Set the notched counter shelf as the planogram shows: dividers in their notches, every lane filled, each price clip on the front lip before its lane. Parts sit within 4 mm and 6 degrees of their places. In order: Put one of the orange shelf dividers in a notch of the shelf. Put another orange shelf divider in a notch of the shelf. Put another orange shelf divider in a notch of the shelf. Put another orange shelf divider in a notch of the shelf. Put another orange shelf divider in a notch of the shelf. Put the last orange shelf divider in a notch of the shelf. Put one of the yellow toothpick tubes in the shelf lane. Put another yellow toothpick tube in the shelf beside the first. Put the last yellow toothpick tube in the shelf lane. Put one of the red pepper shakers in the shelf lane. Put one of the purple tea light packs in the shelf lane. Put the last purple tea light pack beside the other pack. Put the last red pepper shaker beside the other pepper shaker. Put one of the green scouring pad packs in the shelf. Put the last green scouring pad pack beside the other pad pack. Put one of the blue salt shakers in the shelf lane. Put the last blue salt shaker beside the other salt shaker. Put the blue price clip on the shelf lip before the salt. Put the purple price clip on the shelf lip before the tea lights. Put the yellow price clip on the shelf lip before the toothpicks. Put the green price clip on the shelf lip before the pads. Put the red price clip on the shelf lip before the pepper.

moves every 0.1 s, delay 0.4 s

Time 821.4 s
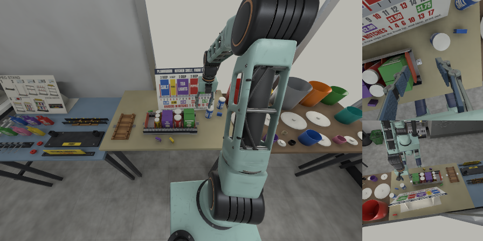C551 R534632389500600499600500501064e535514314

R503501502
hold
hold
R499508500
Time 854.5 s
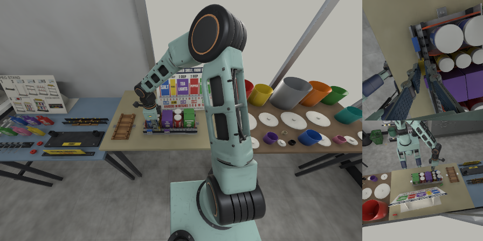C551 R459649357500600500498500600012e517522322

hold
hold
R500504500500500500510
R500504500500500500505
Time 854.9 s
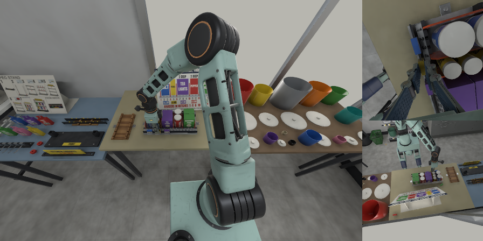C551 R459655357499600500499500600012e515525325

hold
hold
hold
hold
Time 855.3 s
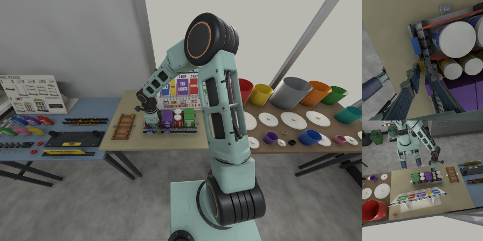C551 R459656356499600500499500600019e515525325

R500489500
R500477500
R500466500
R500461503499499500506e514486488
R501460519499496502500e519493496
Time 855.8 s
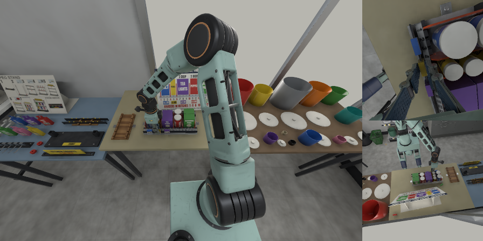C551 R459656356500600500499500600017e515524324

R502465538499492504500
R499476552499489506500
R492488558499487507500
R483499558498486507500
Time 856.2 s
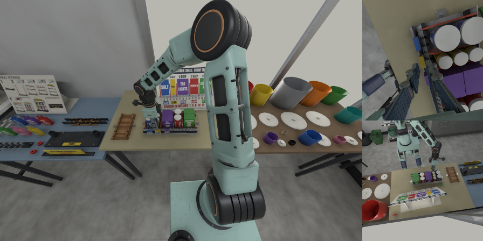C551 R459643357499600501498499600018e519519320

R474506556498485507500
R467515549499486507500
R465523541499488506500
R473531526500492504500
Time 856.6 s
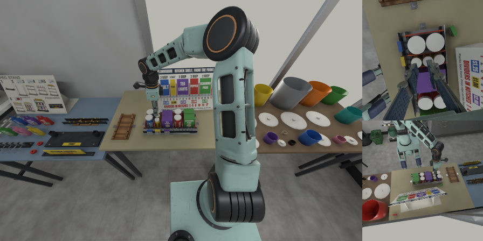C551 R458631377491600499483500599023e525525327

R484536514501496502500
R493533506
R498527502
R500515500
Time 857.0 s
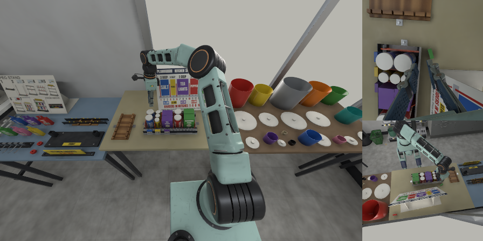C551 R445637399482598492463501593023e516548342

hold
hold
hold
R498509499
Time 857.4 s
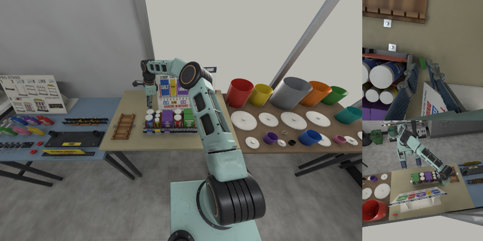C551 R441650402481598491460500592023e511559345

R498517499
R498519499500501500500
R499514500500501500486
R500508500
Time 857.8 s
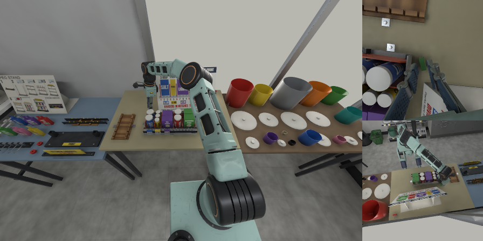C551 R441651402481598492460500592023e512559345

hold
hold
R500498500
R500490500500500500496
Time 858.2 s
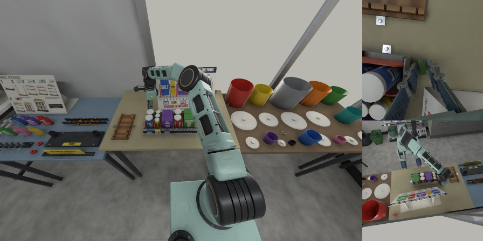C551 R440659402481598492461500592017e510563346

R500478500500500500504
R500463500
R502453497e508478493
R511447486500502500500
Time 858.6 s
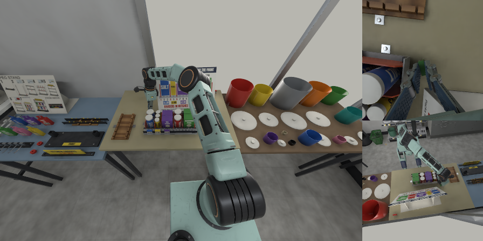C551 R440659402481598492461500592013e511563346

R522447474500504500500
R531457465499506500500
R538470460498507500500
R542483459498508500500
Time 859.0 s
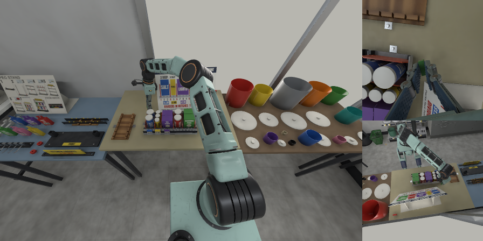C551 R440644401481598492461500592013e512555344

R547491459498508500500
R550499461498508500500
R552505464499508500500
R553511467499508500500
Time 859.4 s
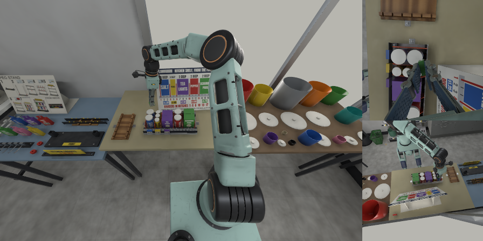C551 R453626388480598495469499595013e528532333

R553515471498508500500
R553520475498508499500e523490476
R552525479499507499500e521495482
R547532483500506500500
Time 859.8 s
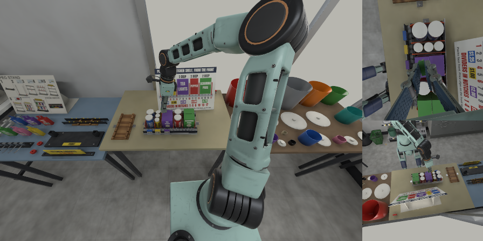C551 R474624372479598497481499598013e543516316

R540536487500506500500
R527532492499504499500
R513524497
R504513499
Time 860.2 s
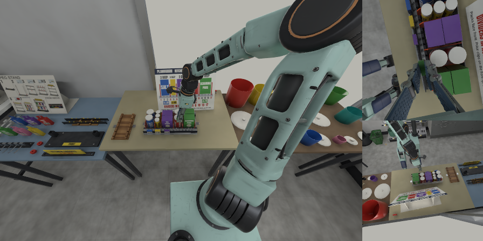C551 R498632361479598499493499600013e553511305

hold
hold
hold
R499505503
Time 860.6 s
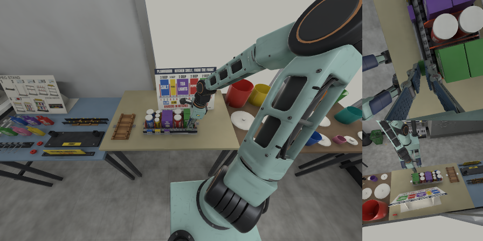C551 R510646358479598499498500600013e559514307

R499511505500500501500
R499516504
R500517501
R500514500
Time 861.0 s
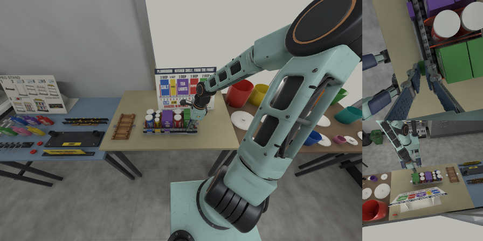C551 R510647358479598500498500600013e558515308

R500510500
R500505500
hold
hold
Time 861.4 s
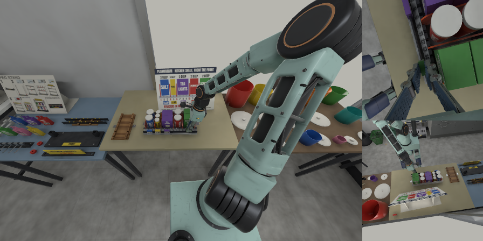C551 R510653359478598499498501600013e559518313

R500503500500500500510
R500503500500500500504
hold
hold
R500500500
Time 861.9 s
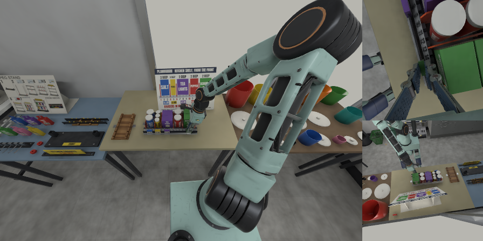C551 R510655359478598500499500600013e559519314

hold
hold
hold
R500489500
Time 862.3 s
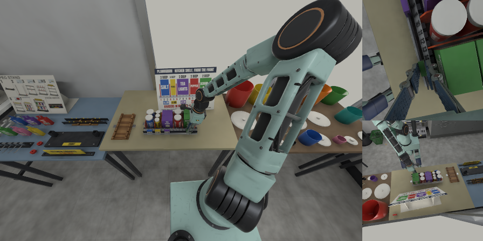C551 R510656359478598500499500600017e559519314

R500476500
R500461500
R501452500500501500514
R505457500500505500500
R512468502499511499500
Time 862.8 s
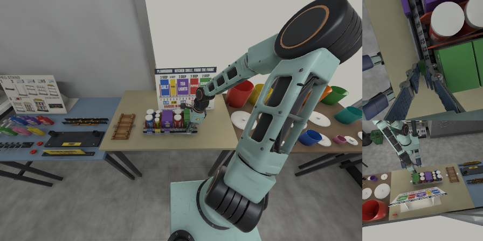C551 R510653359479598500499500600017e559518313

R526478505499523498500
R539485506499534497500
R546490506498540496500
R547493507498542496500
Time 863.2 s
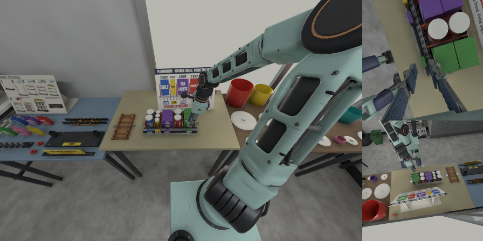C551 R512634359479598502504499600031e557510300

R548496507498542496500
R548497507497542497500
R547498507496541497500
R548499506496541497500
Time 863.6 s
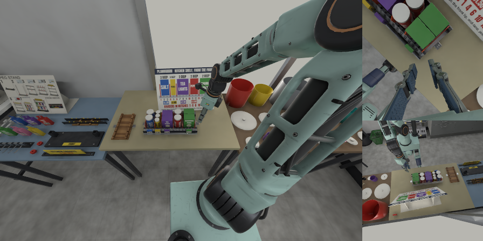C551 R529628362487599508553500585031e552504290

R548500506496541498500
R548501506496542499500
R547501506496541499500e514509514
R543501505496538499500
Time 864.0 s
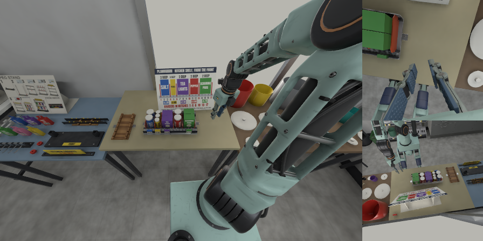C551 R550627365496600508593501536031e550504289

R534501504497530500500
R522501504499520500500
R511501502500510499500
R503500500
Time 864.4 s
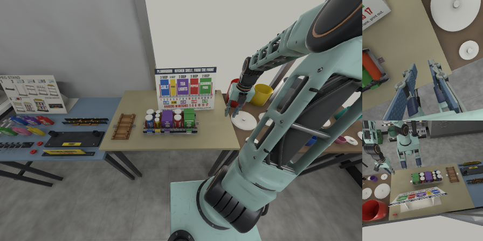C551 R571628368500600502597500475031e555507295

hold
hold
B501501500
B507504500
